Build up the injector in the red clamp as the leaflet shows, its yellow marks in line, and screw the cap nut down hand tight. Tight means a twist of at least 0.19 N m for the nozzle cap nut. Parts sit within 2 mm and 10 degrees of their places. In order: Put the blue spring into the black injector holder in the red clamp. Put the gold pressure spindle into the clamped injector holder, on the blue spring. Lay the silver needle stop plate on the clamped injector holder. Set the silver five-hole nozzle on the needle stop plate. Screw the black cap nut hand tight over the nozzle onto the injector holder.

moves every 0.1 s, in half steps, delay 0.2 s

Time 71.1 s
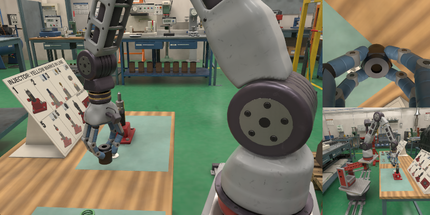C520 R456583409499600500427499431021t519482646i518519646m482519646r482482646e501445378

R503406575501490498500
R504412588501488498500
R503420595500488500500
R506428602500488500500
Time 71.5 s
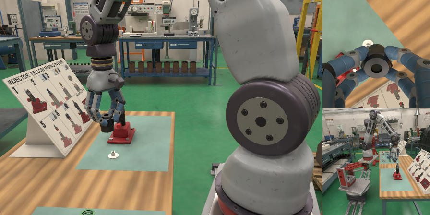C520 R457566424500600500432500426020t519482646i518519646m482519646r482482646e511441377

R506436608501486498500
R506446612501486498500
R504462611501486498500
R503496592500488500500
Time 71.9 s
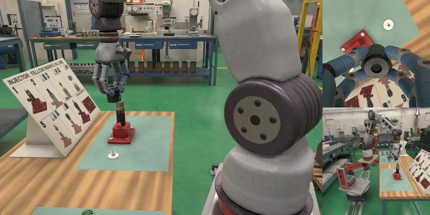C520 R459551447500600500440500420020t519482646i518519646m482519646r482482646e513443384

R503528565502492501500
R502546534
R500544510
R500530500
